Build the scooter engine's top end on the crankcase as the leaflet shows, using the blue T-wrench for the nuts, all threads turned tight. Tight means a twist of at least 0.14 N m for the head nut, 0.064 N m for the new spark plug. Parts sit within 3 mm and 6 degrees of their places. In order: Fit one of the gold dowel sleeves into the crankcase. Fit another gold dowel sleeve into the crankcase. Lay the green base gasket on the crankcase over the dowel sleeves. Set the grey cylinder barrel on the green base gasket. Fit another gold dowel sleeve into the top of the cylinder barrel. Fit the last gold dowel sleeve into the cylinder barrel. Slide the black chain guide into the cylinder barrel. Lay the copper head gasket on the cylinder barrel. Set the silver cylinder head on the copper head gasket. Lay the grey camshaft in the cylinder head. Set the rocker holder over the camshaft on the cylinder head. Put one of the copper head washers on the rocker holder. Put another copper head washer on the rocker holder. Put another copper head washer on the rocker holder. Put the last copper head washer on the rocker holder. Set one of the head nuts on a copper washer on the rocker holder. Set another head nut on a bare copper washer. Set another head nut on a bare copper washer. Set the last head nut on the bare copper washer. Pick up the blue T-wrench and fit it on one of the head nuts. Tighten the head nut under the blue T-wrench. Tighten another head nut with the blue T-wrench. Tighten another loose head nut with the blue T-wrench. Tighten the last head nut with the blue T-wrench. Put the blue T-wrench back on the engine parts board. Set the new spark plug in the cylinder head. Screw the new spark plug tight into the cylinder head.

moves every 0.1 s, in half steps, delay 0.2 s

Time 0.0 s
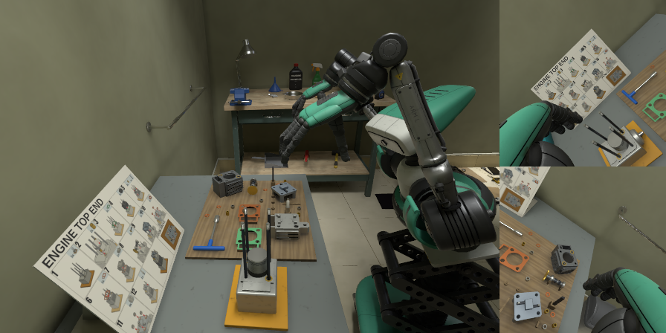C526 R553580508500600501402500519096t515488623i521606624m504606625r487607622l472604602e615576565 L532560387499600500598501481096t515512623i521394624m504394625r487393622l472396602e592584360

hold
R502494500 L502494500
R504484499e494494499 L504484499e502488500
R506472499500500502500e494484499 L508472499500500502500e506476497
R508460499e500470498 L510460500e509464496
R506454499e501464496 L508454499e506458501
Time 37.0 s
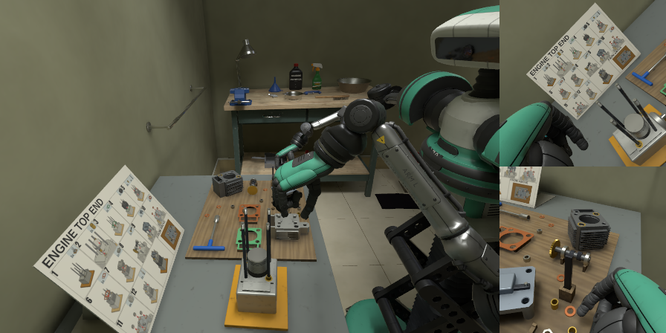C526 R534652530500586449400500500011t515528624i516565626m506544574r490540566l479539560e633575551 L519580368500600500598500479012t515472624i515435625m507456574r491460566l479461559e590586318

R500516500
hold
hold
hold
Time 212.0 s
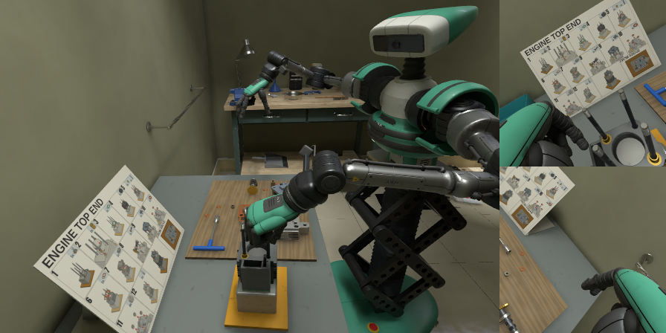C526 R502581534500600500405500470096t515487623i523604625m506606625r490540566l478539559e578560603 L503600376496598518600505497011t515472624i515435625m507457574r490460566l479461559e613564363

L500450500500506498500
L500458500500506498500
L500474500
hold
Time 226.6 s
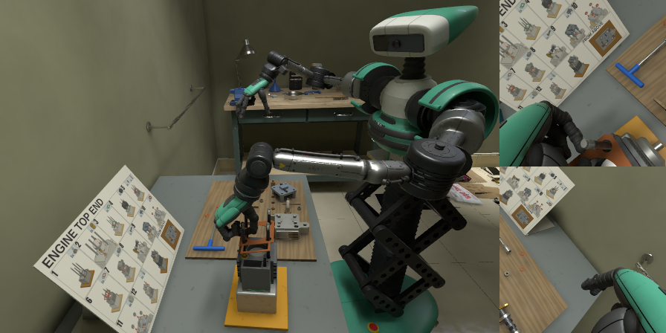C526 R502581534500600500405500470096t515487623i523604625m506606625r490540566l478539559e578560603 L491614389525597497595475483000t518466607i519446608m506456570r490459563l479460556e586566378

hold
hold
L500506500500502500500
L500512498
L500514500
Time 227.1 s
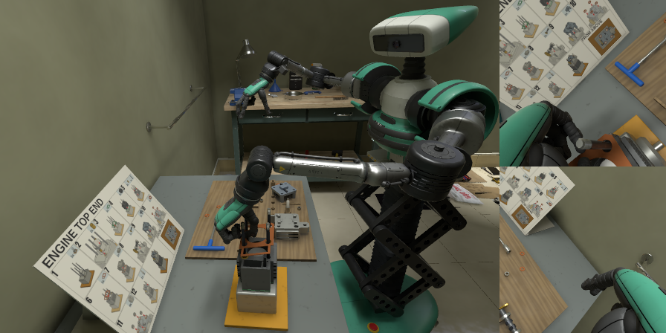C526 R502581534500600500405500470096t515487623i523604625m506606625r490540566l478539559e578560603 L491615389525597497595475483000t518466607i519446608m506456570r490459563l479460556e586567378

L500510500
L500510500
L502510500
L502510500
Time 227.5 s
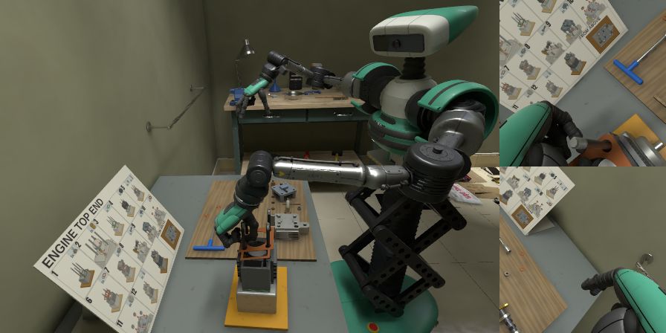C526 R502581534500600500405500470096t515487623i523604625m506606625r490540566l478539559e578560603 L491618389525597497595475483000t518466607i519446608m506456570r490459563l479460556e585568379

L500508500
hold
L500502502m500500501
Lt500498499i500500499r500500501l500500501
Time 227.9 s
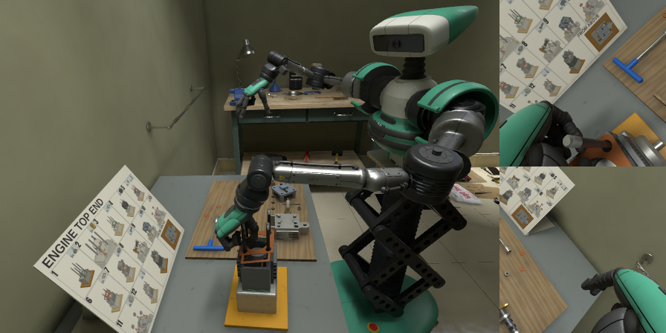C526 R502581534500600500405500470096t515487623i523604625m506606625r490540566l478539559e578560603 L491620389525597497595475483000t518466607i519446608m506456570r490459563l479460556e586569379

Lt500503501i499493500m500500502r500500502l500500502
Lt500506501i498489500m500500502
Lt500507501i498490500m500500502r500500502
Lt500504500m500500502l501501501
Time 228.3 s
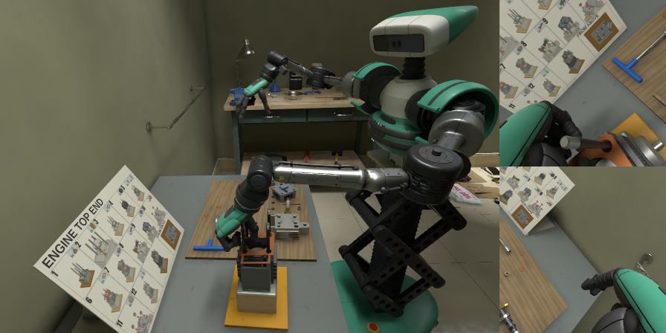C526 R502581534500600500405500470096t515487623i523604625m506606625r490540566l478539559e578560603 L491620389525597497595475483003t518467607i519442607m506456572r490459564l478460558e586569379

Lt500501499
L500498500
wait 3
L500492500e502490500
L502484500
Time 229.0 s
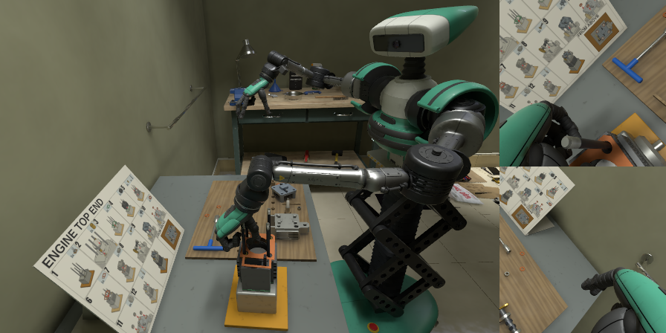C526 R502581534500600500405500470096t515487623i523604625m506606625r490540566l478539559e578560603 L491620389525597497595475483012t518472607i517434607m506457574r490459566l479461559e586569379

L506482499498502500500
L511488502498506500500
L513492502498510500500
L513496502498510498500
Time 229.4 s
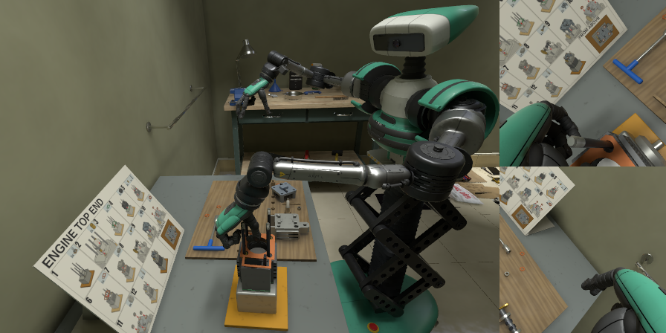C526 R502581534500600500405500470096t515487623i523604625m506606625r490540566l478539559e578560603 L492617389525597496595475482012t518472607i517434607m506457574r490459566l479461559e587567378

L510500500r500501500
hold
hold
Lt500497500i500503500
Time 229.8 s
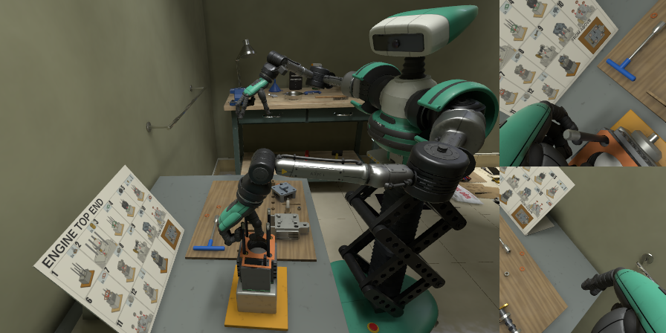C526 R502582534501600500405500470096t515487623i523604625m506606625r490540566l478539559e578560603 L493616389525596493594474477012t518472607i517434608m506457574r490458566l478461559e587567377

Lt500495500i501505500
hold
Li501505500
Li500505500
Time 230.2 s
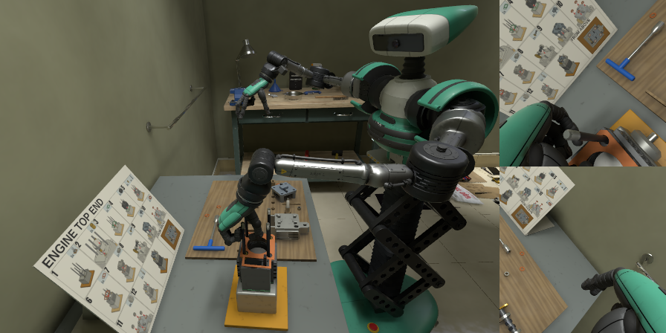C526 R502582534501600500405500470096t515487623i523604625m506606625r490540566l478539559e578560603 L493616389526596493593473476007t518469607i518437608m506457574r490459566l478461559e587567377

Lt500499500i500505500
Lt500498500i500505500
Lt500497500i501505500
Lt500497500i501505500
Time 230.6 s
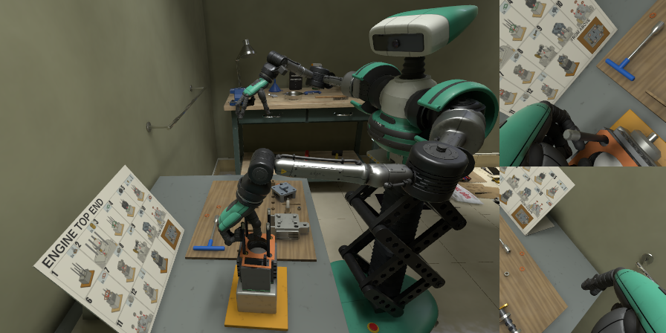C526 R502582534501600500405500470096t515487623i523604625m506606625r490540566l478539559e578560603 L493616389526596493593473476002t518466607i519443608m506457574r490459566l478461559e587567377

Lt500497500i500504500
Lt500497500
Lt500497499i500501499
Lt500496499
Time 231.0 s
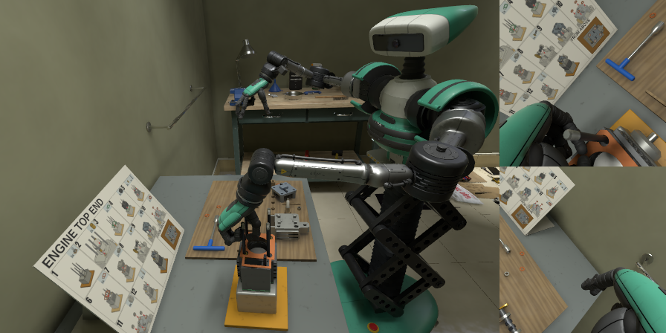C526 R502582534501600500405500470096t515487623i523604625m506606625r490540566l478539559e578560603 L493616389526596493593473476000t518463607i519448608m506457574r490459566l478461559e587567377

L506504501t500495500
L506508501t500498500
L506510499t501495497i501506497m500500499r500501499
L506512499t502488491i502513491m500500497r500500498l501499498
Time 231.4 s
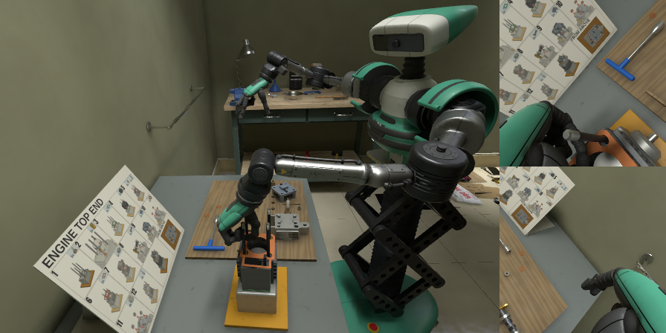C526 R502582534501600500405500470096t515487623i523604625m506606625r490540566l478539559e578560603 L493617389526596493593473476000t517460607i519448608m506456574r490459566l478461559e587567377

L506512497t504480486i504519486r500500497
L506510497t504481486i504516486m500500497r500500497l501500497
L506508497t504491495i502507495m500500497r500500497l501500498
L506506499t503509506i499489506m500500497r500500497l500500498
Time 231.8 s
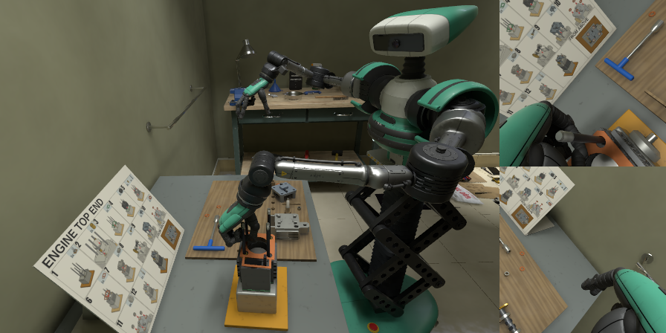C526 R502582534501600499405500470096t515487623i523604625m506606625r490540566l478539559e578560603 L493618389525596493593474476000t514450599i521459601m507456570r490458563l479460557e587567377

Lt503509507r500501499l500499498
L504502497t502507505i499488507m499500501l500499499
L503502495t504499499i502498500m500500502r500502501l501500501
L503502493t506481484i505516485m500500498r500500498l501499498
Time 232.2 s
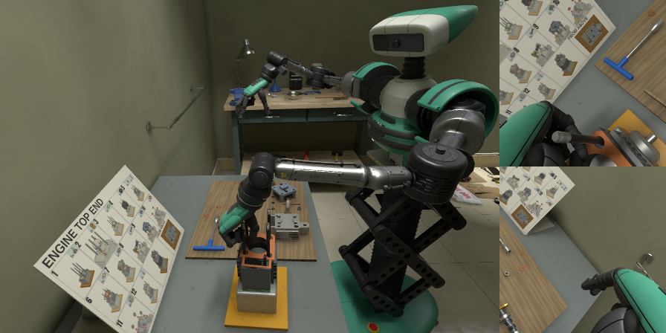C526 R502582534501600500405500470096t515487623i523604625m506606625r490540566l478539559e578560603 L493619390526596493593473476000t513459605i520449607m507456568r490457561l478460555e587568378

L504504491t505481485i504517485
L506504491t504487490i504512490m500500497
L509502492t503513507i500484510
Lt501517510m499501505r500503502l501501503
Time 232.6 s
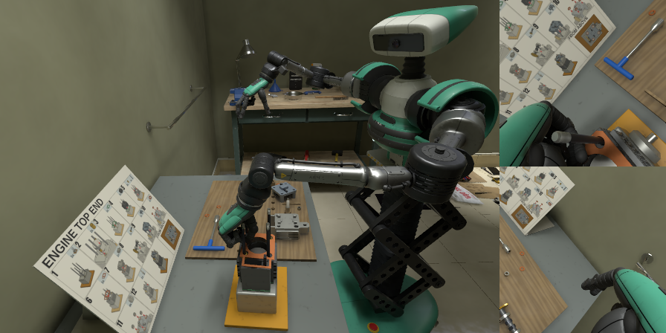C526 R502582534501600499405500470096t515487623i523604625m506606625r490540566l478539559e578560603 L493619389526596493593473476000t513446595i523464594m507455564r490456560l478459553e587568377

L509502496t501517510i500481511m499501507r500503504l501502504
Lt506487489i506510489
L507504497t505480485i505518485m500500498r500501499l501499499
L506506497t504483488i506515489m500500497r500499498l501499498
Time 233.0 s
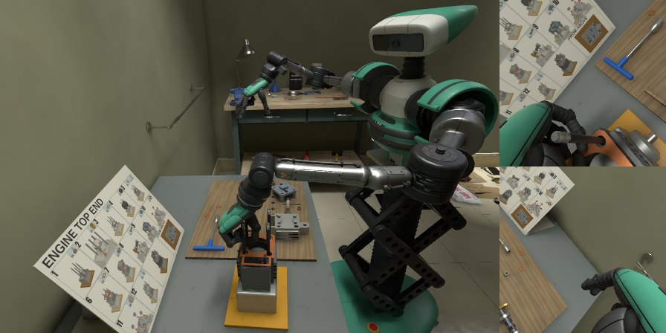C526 R502582534501600499405500470096t515487623i523604625m506606625r490540566l478539559e578560603 L493619390525596492593473476000t514458603i520448605m506456571r490458562l478461556e587568377

L503506495502498502500t502502503i503495505m500500497l501499498
L503504495t501515509i500482513m499500501r500501499
L503502493i502481512m500501504r500503501l501500501
L502502491t503500498i503499498m500501505r500503503l501501503
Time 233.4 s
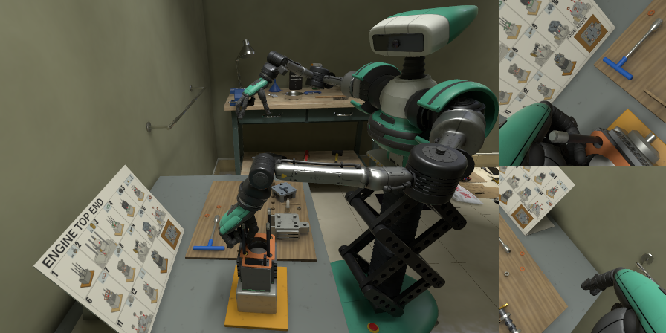C526 R502582534501600500405500470096t515487623i523604625m506606625r490540566l478539559e578560603 L493619390525596493593474476000t513451600i522453604m506455566r490456560l478460554e587568377

L504494491t505482486i504517485m500499500r500502499l501500500
L507486493t504481487i500518486m500499497r500500498l500499498
L507476493t503496496i502507495m500500499r500500499l500500499
L507472495t499517508i502486505m500502504r500501501l501501503
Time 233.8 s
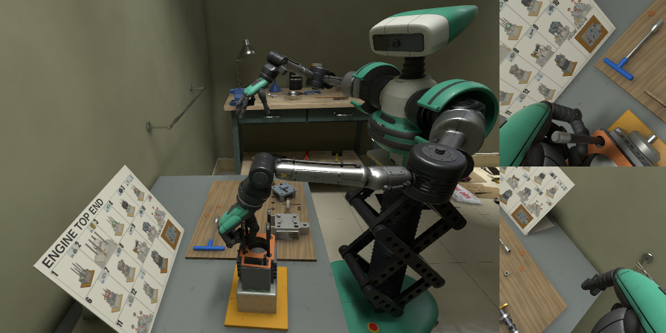C526 R502582534501600499405500470096t515487623i523604625m506606625r490540566l478539559e578560603 L493618390525596493593474476000t514446595i521456600m506454567r490457562l478460555e587568377

L507480497t497529510i498469512m500502508r500500502l501501505
Lt500527509i499471512m500501508r500503504
Lt504516504i500483504
Lt504505501i499495501r500504502
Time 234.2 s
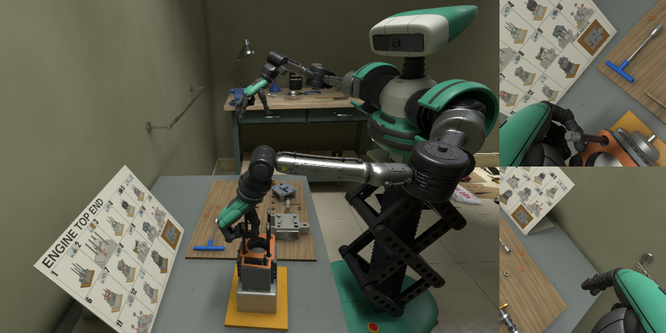C526 R502581534501600499405500470096t515487623i523604625m506606625r490540566l478539559e578560603 L494615389525596493593474476011t511471605i521435607m507456573r490457565l478461559e587567377

Lt503500500i499499500
Li499502500
Lt501498500i499502500r500503501
Lt501498500i499502500
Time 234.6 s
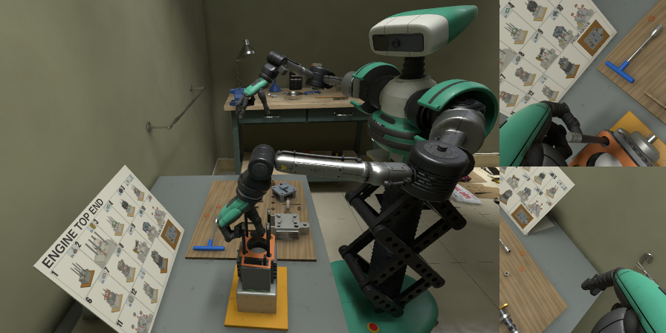C526 R502582534501600499405500470096t515487623i523604625m506606625r490540566l478539559e578560603 L493614390526596493593473476017t515475606i520431608m507456574r490459566l478461559e587566377

Li498501500
Li499501500r500503501
L507498493i499501500
L507496493t501499500m499500500
L509500492
